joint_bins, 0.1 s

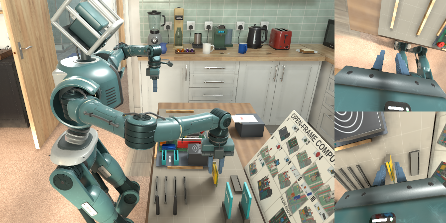R joints 92 43 -100 81 -87 82 -52, 536 -256 63, 0 0 -100, 100 1 0, 26. L joints 121 89 -105 137 -78 100 49, 284 327 164, 0 0 -100, 0 -100 0, 31. Torso joints 393. Base. Camera 376 -1080 683, -2 91 -42, 100 2 0

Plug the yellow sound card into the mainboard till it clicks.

128 128 128 128 128 128 128 0 128 128 128 128 128 128 128 71 128 128 128 128
